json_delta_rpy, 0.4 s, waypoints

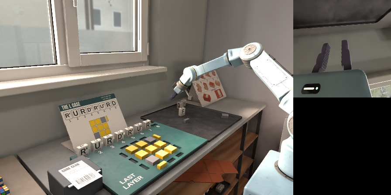R 748 -181 116, 57 16 -81, -27 96 1, 29. Camera 40 817 445, 65 -71 -26, -73 -68 1

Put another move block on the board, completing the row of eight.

{"arm": {"position": {"x": 21.9, "y": -101.0, "z": -16.3}, "rotation": {"roll": -1.8, "pitch": 4.8, "yaw": -26.9}}}
